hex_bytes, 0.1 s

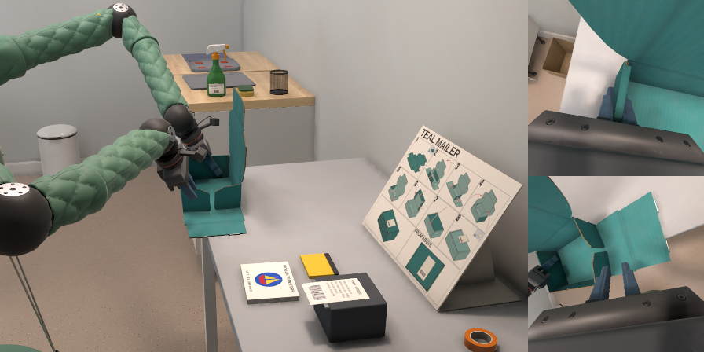R -189 602 1467, 31 84 43, 7 44 -90, 22. L -148 673 1806, 53 84 10, 18 0 -98, 9. Base. Camera 700, 0 36 93, 100 0 0

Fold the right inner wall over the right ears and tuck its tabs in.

7F59497B78E37A58D1CDE800800800800800800FFF800800800
